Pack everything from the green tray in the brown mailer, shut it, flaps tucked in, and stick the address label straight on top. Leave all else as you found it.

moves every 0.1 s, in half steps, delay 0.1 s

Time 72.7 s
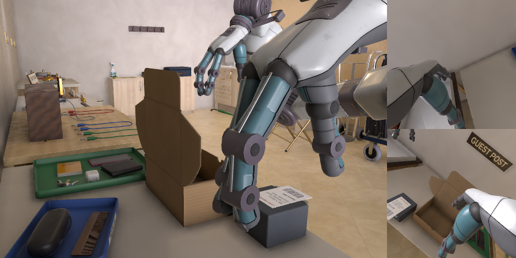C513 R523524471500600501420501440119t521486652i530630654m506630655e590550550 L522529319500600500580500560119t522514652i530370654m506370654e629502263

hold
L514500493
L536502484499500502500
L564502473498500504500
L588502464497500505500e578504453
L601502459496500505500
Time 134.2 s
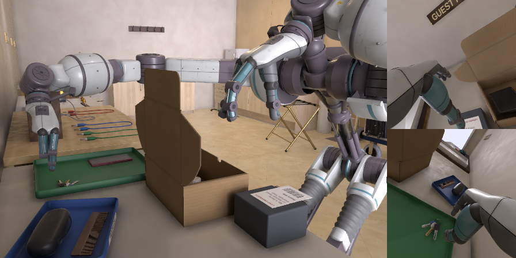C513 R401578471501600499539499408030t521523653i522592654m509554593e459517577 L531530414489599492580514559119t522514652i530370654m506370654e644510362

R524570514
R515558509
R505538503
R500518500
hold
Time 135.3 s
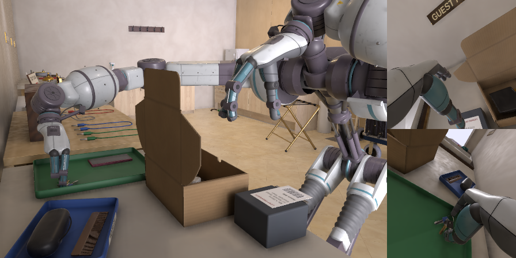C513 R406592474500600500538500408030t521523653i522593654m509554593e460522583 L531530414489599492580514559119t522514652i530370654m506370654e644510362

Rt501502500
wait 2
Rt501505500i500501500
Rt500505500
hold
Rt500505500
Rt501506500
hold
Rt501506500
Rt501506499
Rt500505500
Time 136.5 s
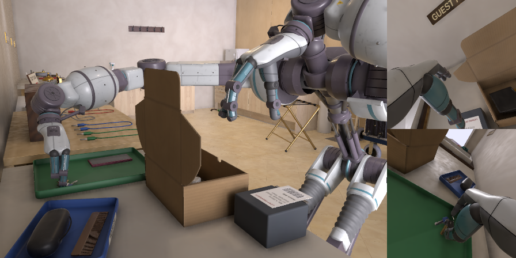C513 R405592474500600500538500408026t521528654i522594655m509554593e460522583 L531530414489599492580514559119t522514652i530370654m506370654e644510362

Rt500505500
hold
Rt500506499
Rt500506499
hold
hold
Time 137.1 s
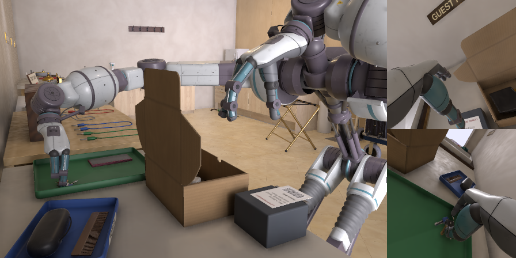C513 R405592474500600500539500408021t521533653i522594655m509554593e460522583 L531530414489599492580514559119t522514652i530370654m506370654e644510362

hold
Rt500503500
hold
Rt499500500
Rt500503499i500496500m500500499
Rt501505498i501494499m500500497
Rm500499496
R498502499t500505499m500500496
R498500499i500496500m500500496
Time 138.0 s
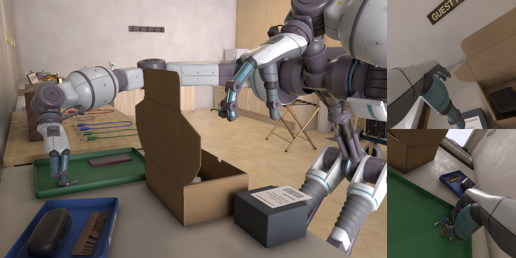C513 R406592474500600499539499408017t522535653i522592654m509554590e460522583 L531530414489599492580514559119t522514652i530370654m506370654e644510362

R500498500
R500496500m500500498
R498494499
R498492499t500504500i500497500
R500478500t500503500i500497500
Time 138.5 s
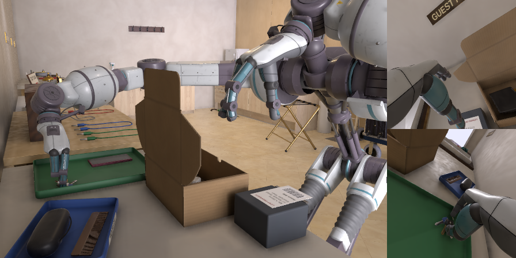C513 R405592474501600499539499408013t521538652i522589654m509554586e460522583 L531530414489599492580514559119t522514652i530370654m506370654e644510362

R502464501t500504499i500496499m500501499
R506456505t501505499i501494499m500501498
R511458510t500498501i500499501m500500507
R507474508t500498501i500499501
Rt499499501i500498501
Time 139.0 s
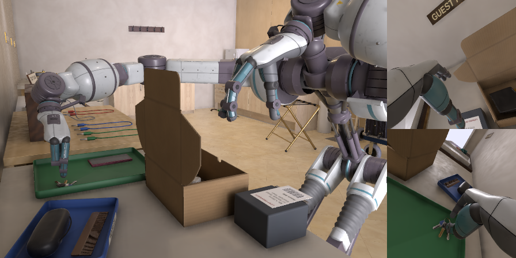C513 R407583475500600499538499408005t522543652i523583654m509554586e460517585 L531530414489599492580514559119t522514652i530370654m506370654e644510362

Rt500502501i501495500
Ri501495500
Rt500503500i501495500
Rt500505500i500495500
Ri500495500
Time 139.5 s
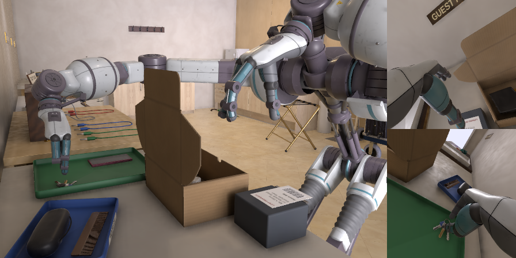C513 R407582475501600499539499408003t522543653i524579655m509554592e460517586 L531530414489599492580514559119t522514652i530370654m506370654e644510362

R500500500t500504500i500495500
Rt500504500i501495500
Rt500504500i501495500
Rt499499500i500499500
Rt499492500i499504500
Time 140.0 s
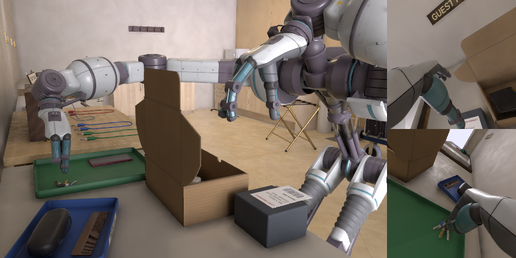C513 R407582475501600499539499408000t522550653i524571655m509554592e460517586 L531530414489599492580514559119t522514652i530370654m506370654e644510362

Rt500488500i499508500
Rt500487500i499510500
Rt500488500i498511500
Rt500488500i499511500
Rt500488500i498511500
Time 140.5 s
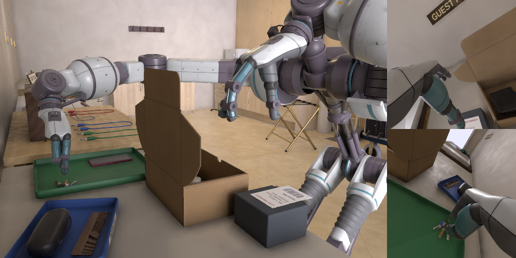C513 R407582475501600499539499408011t521536653i523581655m509554593e460517586 L531530414489599492580514559119t522514652i530370654m506370654e644510362

Ri499508500
hold
hold
hold
hold
hold
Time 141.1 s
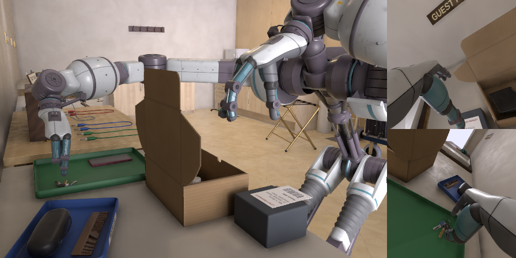C513 R407582475501600499539499408029t521524653i522592655m509554593e460517586 L531530414489599492580514559119t522514652i530370654m506370654e644510362

hold
R496514494500494500500
R491528487500488500500
R489542486500488500500
R492544489500490500500
R496536494
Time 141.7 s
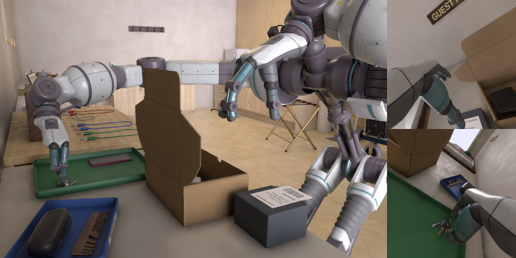C513 R405588473501600499545499411029t521524653i522592655m509554593e459520580 L531530414489599492580514559119t522514652i530370654m506370654e644510362

R498524499
R499510502
hold
R500506500
Rt501499500
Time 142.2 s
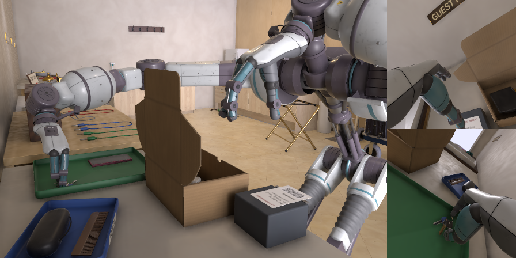C513 R405592472500600499547499412029t521524653i522592655m509554593e459522578 L531530414489599492580514559119t522514652i530370654m506370654e644510362

Rt501503500i500497500
Rt501506500i501494500
R500504500i500498500
hold
Rt500505500
Rt500505500
Rt500505500
Rt500505500
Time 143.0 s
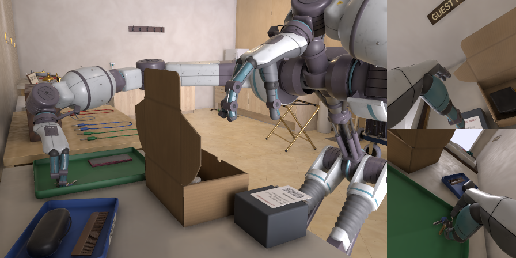C513 R405592472500600499547499411023t521529654i522591655m509554593e459522578 L531530414489599492580514559119t522514652i530370654m506370654e644510362

Rt500506500
hold
Rt501506499
Rt501506499
hold
R500506500
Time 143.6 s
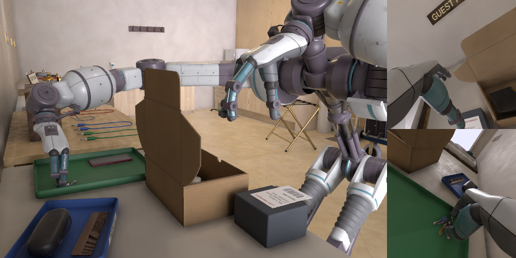C513 R405591472500600499546499411018t521535653i522591655m509554593e459522578 L531530414489599492580514559119t522514652i530370654m506370654e644510362

Rt500504500
hold
Rt500504500
Rt500505500
R500506500
R500504500t500506499
Rt500507499
R501504498
hold
